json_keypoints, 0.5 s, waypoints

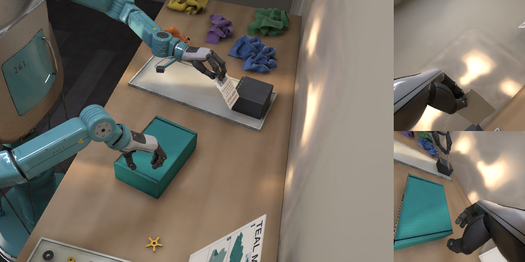R 545 -148 1005, 0 0 -100, 83 56 0, 39, tips 15 20 124, 21 74 126, 4 74 125. L 646 240 1046, 78 -10 -62, -61 8 -78, 0, tips 15 -40 124, 21 -51 125, 5 -52 125. Base. Camera 838 -803 1883, -16 68 -72, 95 30 7
{"right": {"points": [545.0, -148.3, 1125.2, 520.8, -165.0, 1005.2, 569.8, -131.5, 1005.3], "thumb": [15.1, 19.9, 124.0], "index": [20.8, 73.9, 125.9], "middle": [4.3, 74.5, 124.9]}, "left": {"points": [552.9, 252.8, 1120.0, 640.1, 241.0, 1037.8, 652.4, 239.3, 1053.5], "thumb": [15.3, -39.9, 123.9], "index": [21.1, -50.6, 125.3], "middle": [4.6, -51.8, 125.2]}, "base": [0.0, 0.0, 0.000]}

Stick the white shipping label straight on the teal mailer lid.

{"right": {"points": [544.5, -152.1, 1125.0, 520.2, -168.8, 1005.0, 569.4, -135.3, 1005.1], "thumb": [15.2, 19.5, 124.0], "index": [20.9, 73.9, 125.9], "middle": [4.3, 74.6, 124.9]}, "left": {"points": [494.7, 149.2, 1113.5, 586.6, 133.8, 1037.2, 597.8, 132.1, 1053.7], "thumb": [16.2, -49.4, 120.4], "index": [20.5, -44.5, 122.9], "middle": [3.9, -49.5, 123.9]}}
